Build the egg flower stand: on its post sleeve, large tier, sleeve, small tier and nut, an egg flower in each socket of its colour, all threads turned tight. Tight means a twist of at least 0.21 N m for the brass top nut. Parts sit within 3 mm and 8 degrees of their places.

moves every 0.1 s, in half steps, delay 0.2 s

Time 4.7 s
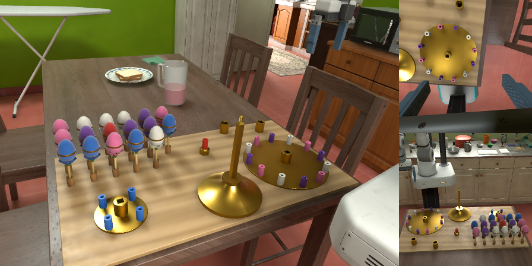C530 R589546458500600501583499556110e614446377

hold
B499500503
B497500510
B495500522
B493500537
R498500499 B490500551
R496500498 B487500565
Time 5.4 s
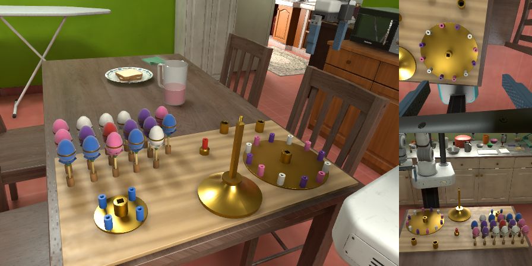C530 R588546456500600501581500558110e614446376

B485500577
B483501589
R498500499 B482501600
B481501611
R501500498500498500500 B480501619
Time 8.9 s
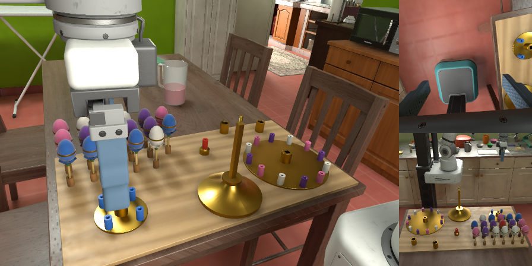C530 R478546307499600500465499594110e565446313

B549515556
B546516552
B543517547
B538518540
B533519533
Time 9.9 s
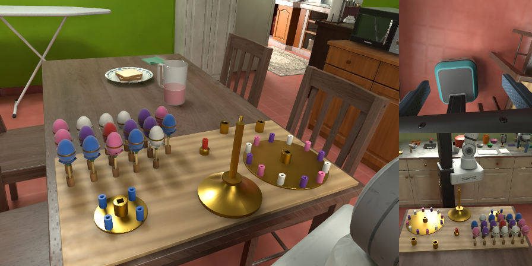C530 R452546247499600500436499577110e530446281

R501498503 B505523491
B504523487
R501500503 B504522481
B504522471
R499500502 B504522460
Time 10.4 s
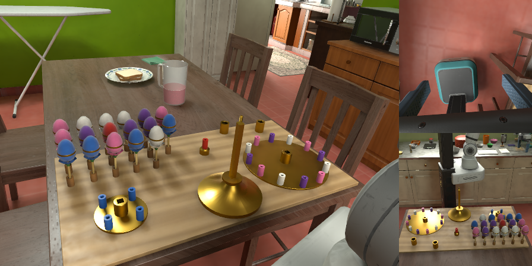C530 R450546247499600500436499577110e528446279

B504522452
R497500501 B504521441
B504521432
R499500502 B504521423
B504520414
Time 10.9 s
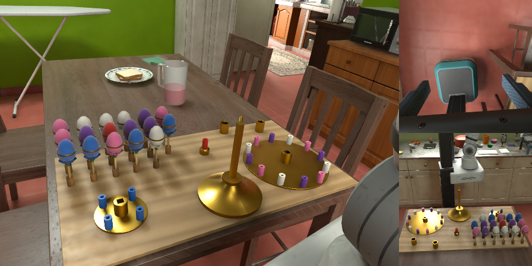C530 R446546261499600500445499584110e527446283

B505520406
B504519398
R499500502500502500500 B503519389
R501500503 B502518384
B502516383
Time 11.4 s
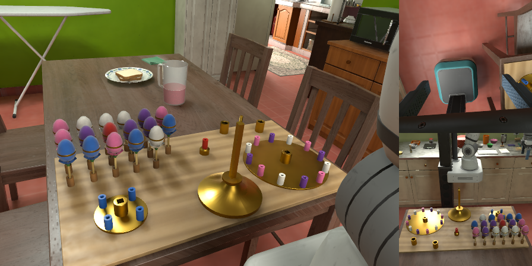C530 R441546287499600501465499594110e525446290

B501515378
B500515372
B500513373
B500510376
B498511374
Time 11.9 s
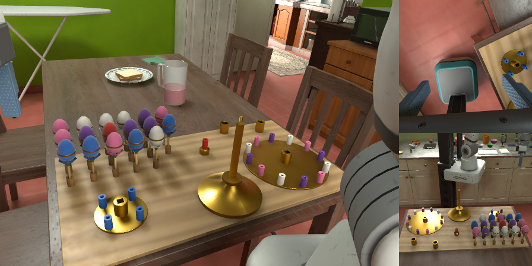C530 R445546323499600501495499600110e526446301

B497509376
B498504388
B498503389
B496505391
B499500401
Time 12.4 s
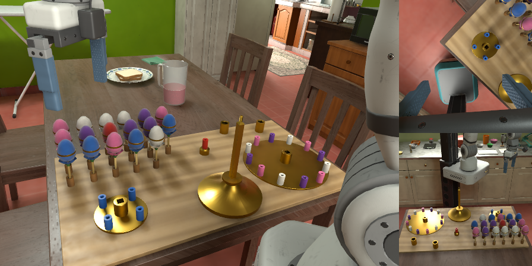C530 R458546360500600500527500596110e529446312

B501497408
B500499410
B500498416
B502494428
B501495434
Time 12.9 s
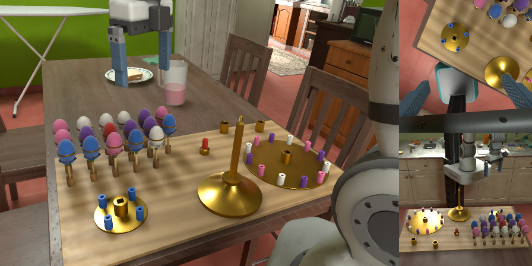C530 R479546382500600501551499586110e535446319

R499500497 B501496440
B501494451
R498502504 B501493461
R497500501500498500500 B500494470
hold
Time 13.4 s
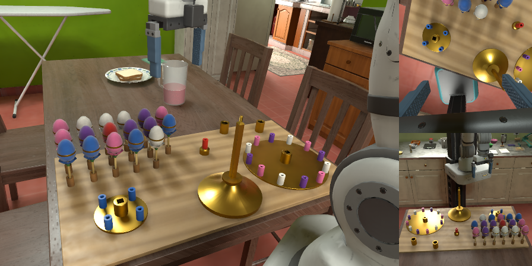C530 R493546394500600501563499577110e539446324

hold
R499502502
hold
hold
hold
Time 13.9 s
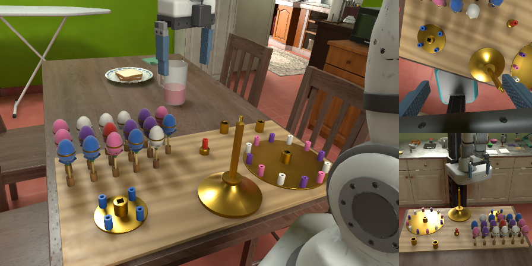C530 R495546397500600501565499576110e540446325

R500500500
hold
hold
R508504512500500500460 B500500500
R518512525500498500460
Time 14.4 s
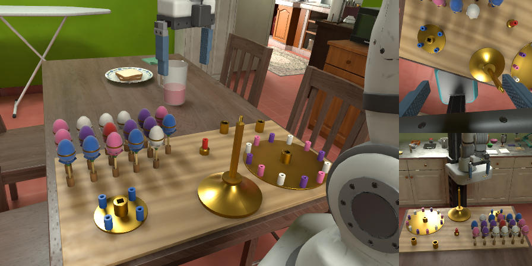C530 R495546397500600501566499576110e539446325

R532530548497496497460
R545542559496492494460
R544542557496490494463
R533536546496490494500
R532534543497488492500
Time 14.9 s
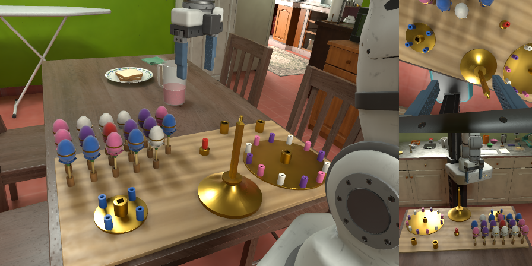C530 R502552407502600499562499578076e538448333

R539538548494482489500
R548548563491476485500
R555554572491472481500
R561558577491470479500
R563556578492468477500
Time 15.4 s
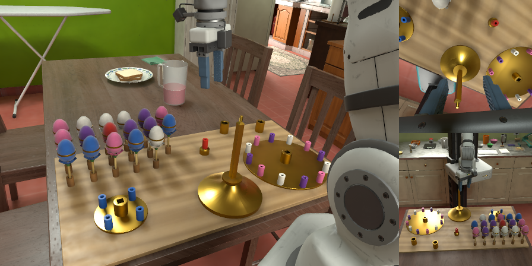C530 R513563420512599494550499587053e535455348

R562558580492468477500
R562556582493468475500
R562556582495468476500
R562556582497468477500
R562554582499468476500
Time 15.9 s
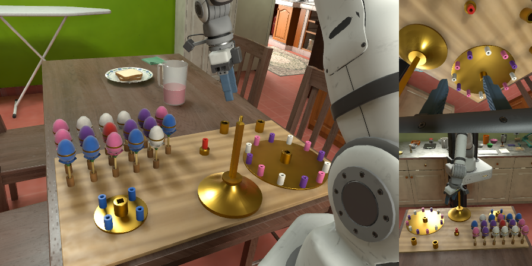C530 R529578440534594492524499597053e533470368

R561554583499468476500
R560554585502468475500
R560554585504468476500
R560554585504468476500
R559552587505468476500
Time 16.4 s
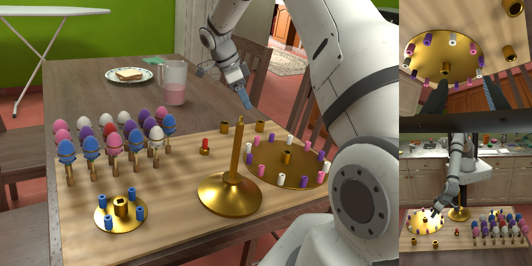C530 R544592461553585503496499600053e532488384

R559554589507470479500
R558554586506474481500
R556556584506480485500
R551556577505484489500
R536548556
